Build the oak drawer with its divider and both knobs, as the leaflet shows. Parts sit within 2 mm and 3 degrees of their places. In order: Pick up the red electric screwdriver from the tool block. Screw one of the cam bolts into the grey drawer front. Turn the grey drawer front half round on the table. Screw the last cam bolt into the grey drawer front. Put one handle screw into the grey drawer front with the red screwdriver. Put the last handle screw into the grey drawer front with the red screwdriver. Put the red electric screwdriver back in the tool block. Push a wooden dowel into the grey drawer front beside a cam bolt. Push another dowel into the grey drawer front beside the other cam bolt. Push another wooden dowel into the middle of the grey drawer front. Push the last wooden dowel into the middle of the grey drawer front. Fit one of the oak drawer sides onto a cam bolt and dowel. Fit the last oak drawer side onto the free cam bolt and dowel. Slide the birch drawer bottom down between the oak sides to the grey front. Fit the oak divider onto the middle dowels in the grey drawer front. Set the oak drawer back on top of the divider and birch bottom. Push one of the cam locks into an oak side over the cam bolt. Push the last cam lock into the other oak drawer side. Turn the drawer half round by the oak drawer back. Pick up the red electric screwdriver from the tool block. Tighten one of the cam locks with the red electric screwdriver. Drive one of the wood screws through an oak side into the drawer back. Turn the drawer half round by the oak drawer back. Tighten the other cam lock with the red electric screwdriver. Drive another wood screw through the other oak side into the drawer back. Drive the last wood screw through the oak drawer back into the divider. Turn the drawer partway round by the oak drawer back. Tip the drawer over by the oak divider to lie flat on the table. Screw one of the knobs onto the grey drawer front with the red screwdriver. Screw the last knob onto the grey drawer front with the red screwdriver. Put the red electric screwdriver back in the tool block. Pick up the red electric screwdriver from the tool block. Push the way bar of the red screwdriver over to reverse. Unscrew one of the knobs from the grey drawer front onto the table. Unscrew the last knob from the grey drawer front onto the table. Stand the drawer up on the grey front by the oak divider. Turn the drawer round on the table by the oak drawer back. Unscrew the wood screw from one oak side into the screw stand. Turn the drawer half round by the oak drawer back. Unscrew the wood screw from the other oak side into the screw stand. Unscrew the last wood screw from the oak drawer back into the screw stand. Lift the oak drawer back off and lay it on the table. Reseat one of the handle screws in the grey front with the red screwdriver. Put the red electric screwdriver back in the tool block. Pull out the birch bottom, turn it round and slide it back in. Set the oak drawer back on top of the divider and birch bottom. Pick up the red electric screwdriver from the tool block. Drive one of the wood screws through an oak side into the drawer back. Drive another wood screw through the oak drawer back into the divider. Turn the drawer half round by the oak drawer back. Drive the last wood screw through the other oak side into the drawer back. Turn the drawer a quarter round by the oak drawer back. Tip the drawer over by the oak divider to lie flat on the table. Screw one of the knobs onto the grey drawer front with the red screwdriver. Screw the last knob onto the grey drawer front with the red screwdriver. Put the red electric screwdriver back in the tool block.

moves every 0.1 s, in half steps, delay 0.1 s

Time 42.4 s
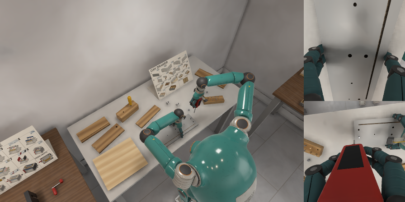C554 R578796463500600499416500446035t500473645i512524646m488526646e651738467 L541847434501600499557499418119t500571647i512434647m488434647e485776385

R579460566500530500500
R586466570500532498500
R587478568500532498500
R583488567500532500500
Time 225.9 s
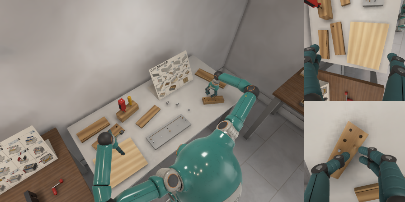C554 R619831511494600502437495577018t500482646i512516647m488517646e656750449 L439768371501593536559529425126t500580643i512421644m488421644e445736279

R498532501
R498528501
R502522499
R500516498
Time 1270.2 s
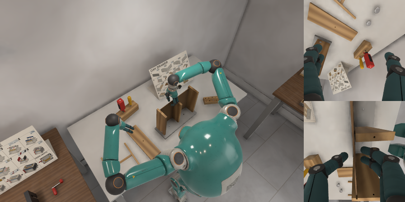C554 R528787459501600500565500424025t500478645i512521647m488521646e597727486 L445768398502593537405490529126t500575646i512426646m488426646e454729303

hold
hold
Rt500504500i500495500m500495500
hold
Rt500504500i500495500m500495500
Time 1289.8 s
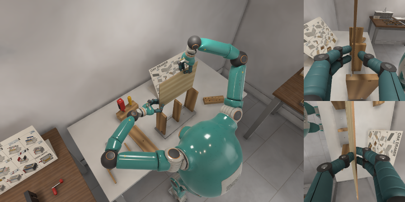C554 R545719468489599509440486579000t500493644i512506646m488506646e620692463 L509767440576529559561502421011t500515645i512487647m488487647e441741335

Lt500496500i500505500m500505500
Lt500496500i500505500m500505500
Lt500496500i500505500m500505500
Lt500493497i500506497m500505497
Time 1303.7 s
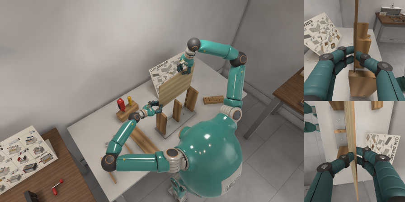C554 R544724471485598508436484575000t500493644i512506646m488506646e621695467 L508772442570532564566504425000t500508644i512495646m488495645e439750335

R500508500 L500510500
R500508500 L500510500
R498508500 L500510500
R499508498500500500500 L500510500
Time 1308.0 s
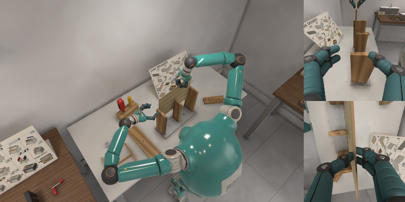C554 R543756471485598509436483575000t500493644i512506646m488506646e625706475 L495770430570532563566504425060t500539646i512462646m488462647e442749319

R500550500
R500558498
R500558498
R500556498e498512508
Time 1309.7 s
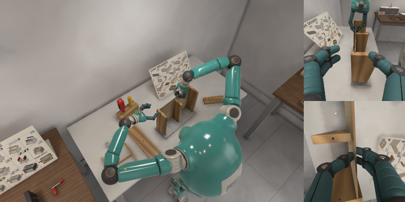C554 R543786471485599508436484575000t500493644i512506646m488506646e624714481 L495770430570532563566504425060t500539646i512462646m488462647e442749319

R500510500
R500510500
R500510500
R500510500
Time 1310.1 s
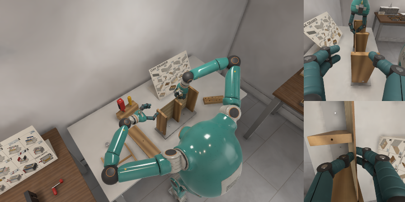C554 R543788471485599508436484575000t500493644i512506646m488506646e623715481 L495770430570532563566504425060t500539646i512462646m488462647e442749319

R500510500
R502514499
R500498500
hold
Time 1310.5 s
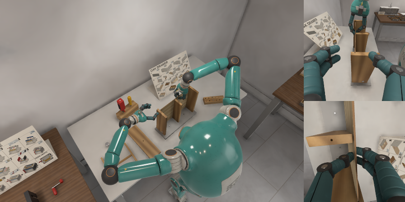C554 R543788471484598508436483575000t500493644i512506646m488506646e623715482 L495770430570532563566504425060t500539646i512462646m488462647e442749319

hold
hold
R502500500
hold
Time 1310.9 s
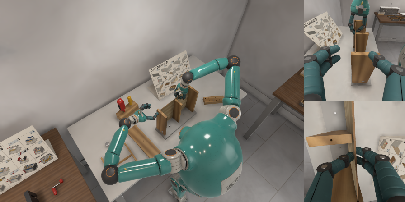C554 R543788471485599508436484575000t500493644i512506646m488506646e623715482 L495770430570532563566504425060t500539646i512462646m488462647e442749319

R500500500500500500500t500525486i500472482m500475485
Rt500508497i500491496m500492497
Rt500499500i500501500m500501500
R502502500t500498500i500502500m500502500
Rt500497499i500503499m500503499
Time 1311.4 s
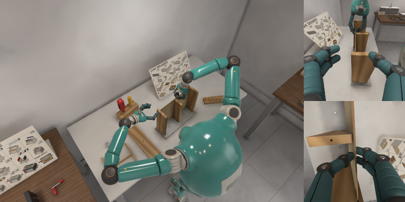C554 R543788471485599508436484575000t500491645i512507647m488507647e623715482 L495770430570532563566504425060t500539646i512462646m488462647e442749319

Rt500496499i500504499m500504499
Rt500488500i500512500m500512500
Rt500490501
Ri500508500
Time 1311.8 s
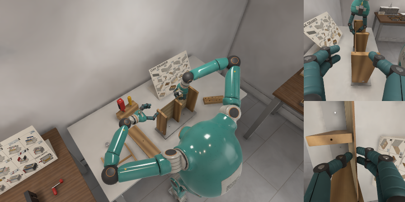C554 R544789471485599508436484575009t500486644i512512646m488512646e623715482 L495770430570532563566504425060t500539646i512462646m488462647e442749319

Rt500498501i500503500m500503500
hold
hold
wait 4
R500488500 L492488492
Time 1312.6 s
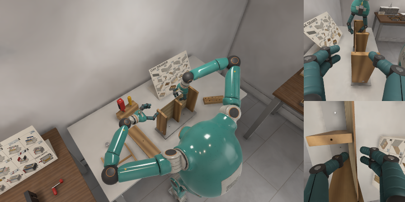C554 R543788471485599508436484575024t500479646i512520646m488520646e623715482 L495770430570532563566504425060t500539646i512462646m488462647e442749319

R502472500 L481476483t500504500i500496500m500496500
R502450500500502500500 L472456479497500493500t500513500i500488500m500487500
R505434505500508502500 L469438483496498483500t500520500i500480500m500480500
R515424514495520505500e533480481 L477424501492496465500t500522500i500478500m500478500
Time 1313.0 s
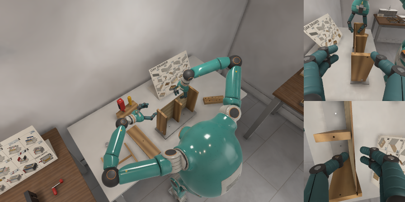C554 R544783471485599508436484575024t500479646i512520646m488520646e625714481 L491765427571531563566502425068t500543646i512458647m488458647e444746315

R529426525490532506500 L491418522489494452500
R541432536488546509500 L500412537487492443500
R548444542485554511500 L501414541484492439500
R550456542485556513500 L494420544482492438500e489508537
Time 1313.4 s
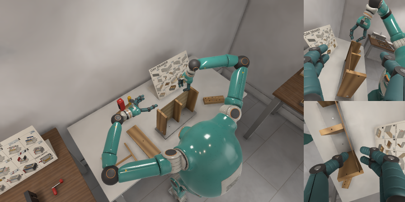C554 R551765477480598506461487591024t500479646i512520646m488520646e634712477 L489744431576509565564470430111t500565646i512437647m488437647e443747318

R550466542487556513500 L488428544479492440500
R552480543487556511500 L481434545477492439500
R552494543485556511500 L477440544475492441500
R552510543485558513500 L473446545473492440500
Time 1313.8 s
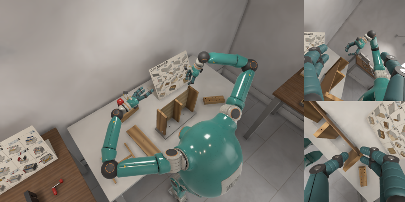C554 R560759485474596505497494600024t500479646i512520646m488520646e648717474 L486730439572489568548437439112t500565646i512436647m488436647e441749326

R552522543485558513500 L471452545472492442500
R550530540485554511500 L469466544472492444500
R545534535487548511500 L467476544470490446500
R533528526492536508500 L465484545468490443500e500490518
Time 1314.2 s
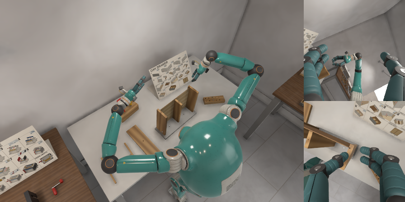C554 R572764495467594506542509590024t500479646i512520646m488520646e660725471 L479719451559475577514409460112t500565646i512436647m488436647e440749332

R521518517495524505500 L465488545468490443500
R508508508 L466500541469490448500
R501504502 L464512539467488447500
R498500500500500500500 L467522537465488449500
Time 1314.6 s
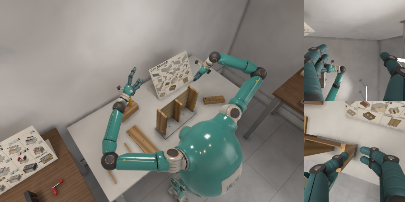C554 R576768498465593508555514583024t500479646i512520646m488520646e665728468 L471718460543474587477404483112t500565646i512436647m488436647e440747336

L471530536463488448500
L471536534462486450500
L473544529462486450500
L477554521462484452500
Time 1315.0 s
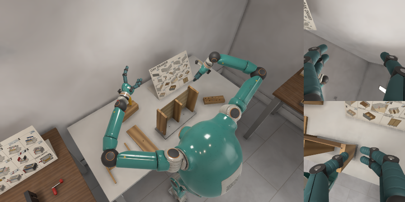C554 R576768498465593508555514582024t500479646i512520646m488520646e665728468 L464725468526486595442418504112t500565646i512436647m488436647e440743338

L482566514460482454500
L485572511458480453500e505476505
L486574507460480454500e504482509
L492584498457478455500
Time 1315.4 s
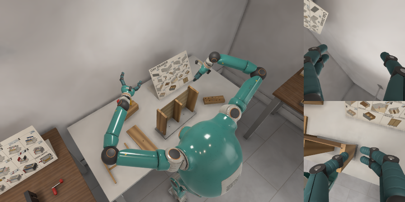C554 R576768498465593508555514583024t500479646i512520646m488520646e665728468 L460737471514506599419443514112t500565646i512436647m488436647e441738339

L497584487458476459500
L501592478456476461500
L505598470454474460500
L509594463455474463500
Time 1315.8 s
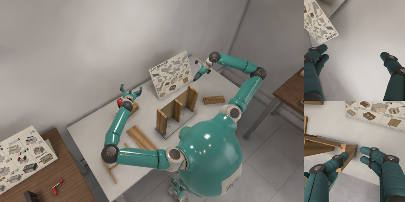C554 R576768498465593508555514583024t500479646i512520646m488520646e665729468 L459760468502538592402481510112t500565646i512436647m488436647e442736340

L510596457454472467500
L515594446453472471500
L519590435453470473500e503492507
L521588427453468475500
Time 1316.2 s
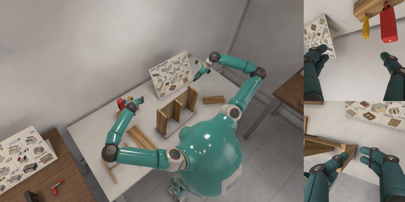C554 R576768498465593508555514582024t500479646i512520646m488520646e665729468 L461781457498567574401506491112t500565646i512436647m488436647e442737342

L524584425452468476500
L525580420452468478500
L526570414453470483500
L528562406452470487500
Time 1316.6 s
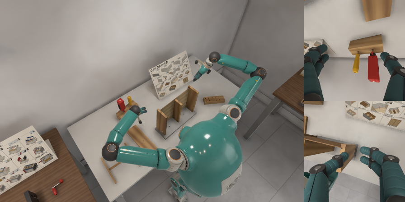C554 R576768498465593508555514582024t500479646i512520646m488520646e665728468 L466799440496589546408514464112t500565646i512436647m488436647e442736343

L531556403451470489500e503496515
L530556406453472489500e501500515
L526560416457474492500e497508514
L518576439468482495500e495524521
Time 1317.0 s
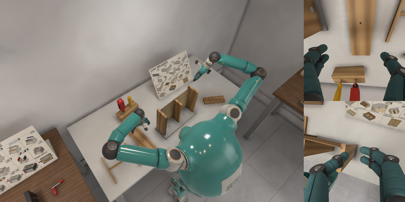C554 R576767498464593508555514583024t500479646i512520646m488520646e665728468 L472811421497599516418507444112t500565646i512436647m488436647e442736345

R500500500 L511584463482490496500e495534521
L504574482492496498500
L501546496498498500500
L500526500
